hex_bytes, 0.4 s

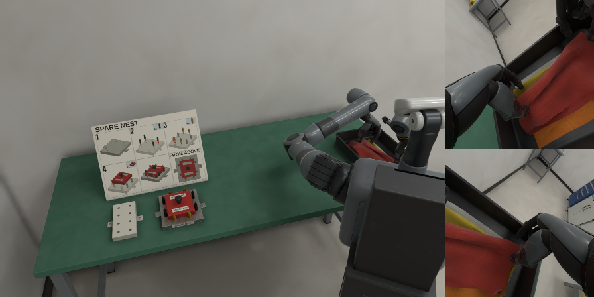R 688 904 1141, -17 98 -2, 96 17 23, 19, tips 17 21 124, 26 71 125, 6 44 75, -13 41 67. L 598 909 1314, -17 98 -6, -95 -18 -24, 25, tips 16 -18 124, 26 -75 125, 6 -44 75, -13 -40 67. Base. Camera 1778, -3 58 82, 100 6 0

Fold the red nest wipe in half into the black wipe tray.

8027F47B97D98047FECB78008008008008008008008008008008008008077FD80585C809803BC4800800800800800800800800800800800800800800800
